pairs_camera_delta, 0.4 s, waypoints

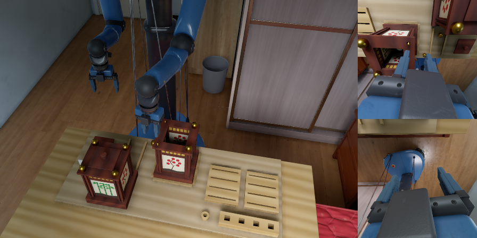R -340 -142 1457, 0 69 72, -100 -2 2, 94. L -105 46 1199, 1 69 72, -93 -26 26, 38. Base. Camera 1940, 0 -69 -72

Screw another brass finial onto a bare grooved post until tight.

R: position x=+0 y=+0 z=+0 | L: position x=-9 y=-57 z=+50 rotation rx=-0.3 ry=-31.5 rz=-33.0 | base forward=+0 left=+0 turn_left=+0.0
